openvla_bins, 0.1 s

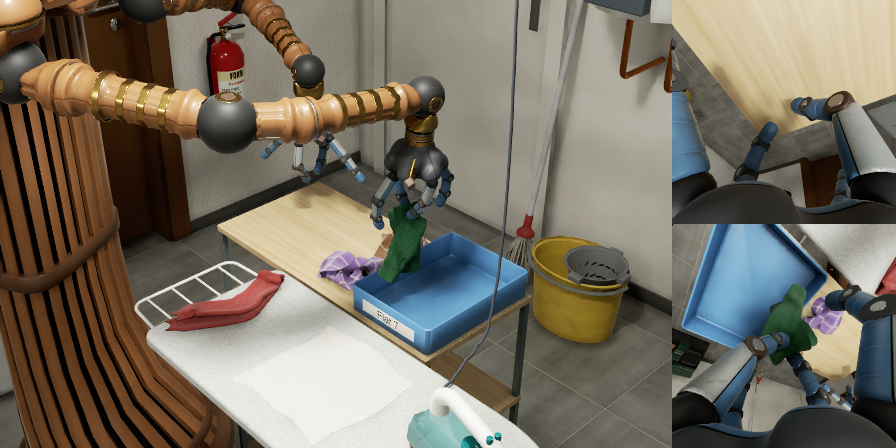R 161 -28 2015, -5 79 61, -55 -53 65, 4, tips 0 -3 178, 80 0 179, -6 20 176, -80 0 179. L -62 -135 2442, 2 85 52, -50 46 -74, 34, tips 0 27 179, 146 0 157, 0 -27 179, -146 0 158. Base. Camera 2124, -2 -86 -52

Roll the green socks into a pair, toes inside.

119 126 126 128 138 135 0 128 128 128 128 128 128 128 128 128 128 128 128 128 128 128 128 128 128 45 128 128 128 128 128 128 128 128 128 128 128 128 128 128 128
